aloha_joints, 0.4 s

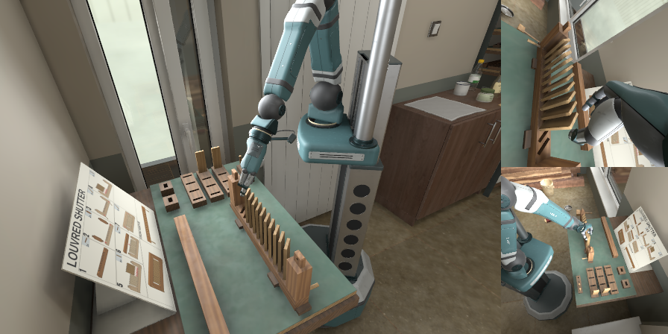R joints -60 12 133 -5 -26, 292 405 189, 28 -4 -96, 17 99 1, 29, tips 15 17 124, 15 77 126, 6 43 74. Torso joints 653. Base. Camera 146 1014 649, 18 -83 -53, -98 -18 -5
[-1.052, 0.213, 2.315, -0.093, -0.445, 0.30, 0.015, 0.017, 0.124, 0.015, 0.077, 0.126, 0.006, 0.043, 0.074, 0.653, 0.000, 0.000, 0.000]

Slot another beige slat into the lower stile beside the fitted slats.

[-0.931, 0.126, 2.337, -0.023, -0.443, 0.30, 0.015, 0.017, 0.124, 0.015, 0.077, 0.126, 0.006, 0.044, 0.074, 0.652, 0.000, 0.000, 0.000]
